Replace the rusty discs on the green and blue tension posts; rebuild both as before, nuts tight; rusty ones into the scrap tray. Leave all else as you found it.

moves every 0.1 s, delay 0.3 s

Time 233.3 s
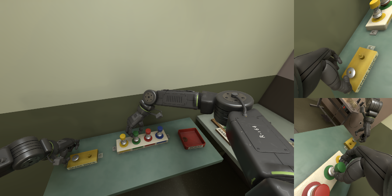C534 R486617346501600501408501461027t515519604i521559605m505559605r492535547l482535542e568558322 L418625322500600500486500401023t513486590i514436592m505463562r492466555l482467550e374562238

R500498497500550502500t498499500r500499506l501498504e498470496
R500498497500549502500l501499504e500494499
R500498498500551502500l500500503
R499498501501558502500m501500500r500500502l500500502
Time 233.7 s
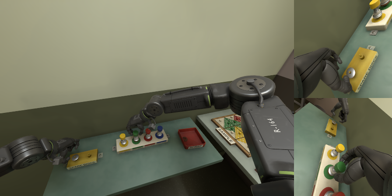C534 R486617346502600501403502525032t514517604i520562605m505562605r492534549l482534544e573545319 L418624323500600500486500401023t513486590i514436592m505463562r492466555l482467550e374562238

R499497502502566501500e475510509
R499498501502571501500r500500502l500500501e457503511
R499498500502573501500l500500501e440485508
R499498500502573500500l500500501e426469502
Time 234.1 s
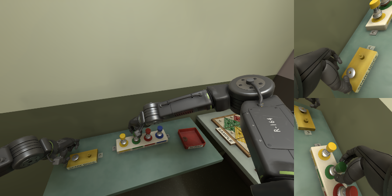C534 R486617345502600498433502575032t513517604i520562605m505562605r492534554l482533548e572544320 L418624323500600500486500401023t513486590i514436592m505463562r492466555l482467550e374562238

R500498500502573499500e416460493
R501497500502573498500e416463486
R502497500502570498500t500503500i500497500m500496500e423471481
R501497500501559499500t500504500i500496500m500495500e437480480
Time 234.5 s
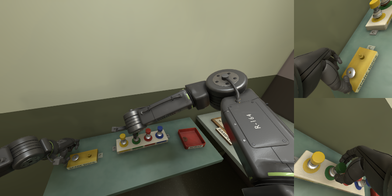C534 R486617345499600498508502600032t513517604i520562605m506562605r492534555l482533549e557541322 L418624323500600500486500401023t513486590i514436592m505463562r492466555l482467550e374562238

R500497499501544500500i500496500m500495500e453488483
R500497499501526500500t500499500i500496500m500495500
R500498499500513500500i500496500m500495500
Ri500496500m500499499
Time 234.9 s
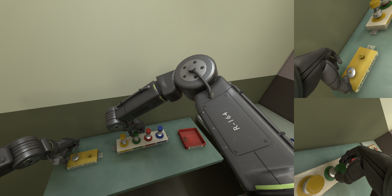C534 R487617346500600500573500568027t513519604i520559605m506558605r492534555l482533549e533531317 L418624323500600500486500401023t513486590i514436592m505463562r492466555l482467550e375562238

Ri500495500
Rt500504500i500499500m499495499
Rt501510499i499496499m499492498r500500498l500500499
Rt501515497i499494498m499490497l501500498
